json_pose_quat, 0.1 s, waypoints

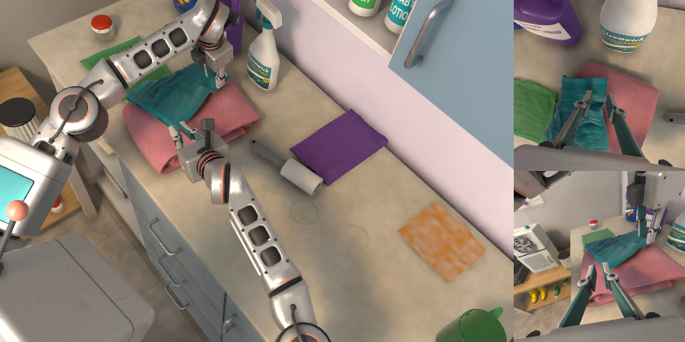R 645 322 144, 20 88 -43, 98 -22 0, 15. L 843 428 108, 21 15 -96, 0 -99 -16, 32. Camera 275 -239 1050, 41 34 -85, 73 -68 8
{"right": {"position": [0.645, 0.322, 0.144], "rotation": [0.332, -0.661, -0.529, -0.416], "gripper": 0.015}, "left": {"position": [0.843, 0.428, 0.108], "rotation": [0.078, -0.991, 0.011, -0.108], "gripper": 0.032}}

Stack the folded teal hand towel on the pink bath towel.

{"right": {"position": [0.645, 0.322, 0.143], "rotation": [0.332, -0.661, -0.531, -0.413]}, "left": {"position": [0.844, 0.427, 0.087], "rotation": [0.080, -0.991, 0.011, -0.107]}}
